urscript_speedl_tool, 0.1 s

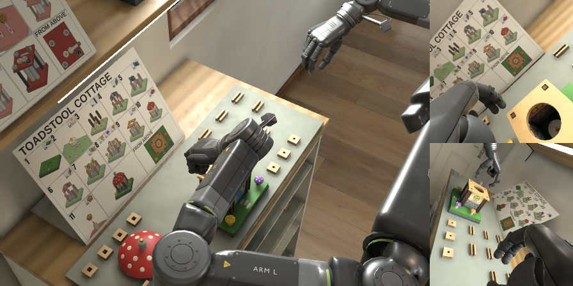R 271 972 1111, -26 95 -17, -80 -31 -51, 32, tips 15 24 124, 24 71 125, 7 70 125, -10 41 66, -22 39 59. L -16 996 762, -5 100 -5, 79 1 -62, 61, tips 15 -8 124, 23 -85 125, 6 -84 125, -10 -40 66, -21 -39 59. Base. Camera 2014, 0 76 65, 100 0 0

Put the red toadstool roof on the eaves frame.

speedl(in_tool([0.000, 0.000, 0.000, 0.00, 0.00, 0.00]), a=5) # right
rq_move(170) # right
set_thumb([0.000, 0.000, 0.000]) # right
set_index([0.000, 0.000, 0.000]) # right
set_middle([0.000, 0.000, 0.000]) # right
set_ring([0.000, 0.000, 0.000]) # right
set_little([0.000, 0.000, 0.000]) # right
speedl(in_tool([-0.145, -0.024, 0.037, 0.00, 0.04, 0.14]), a=5) # left
rq_move(146) # left
set_thumb([0.000, -0.022, 0.000]) # left
set_index([0.000, 0.034, 0.001]) # left
set_middle([0.000, 0.039, 0.000]) # left
set_ring([0.000, 0.000, 0.000]) # left
set_little([0.000, 0.000, 0.000]) # left
set_base([0.000, 0.000, 0.00])
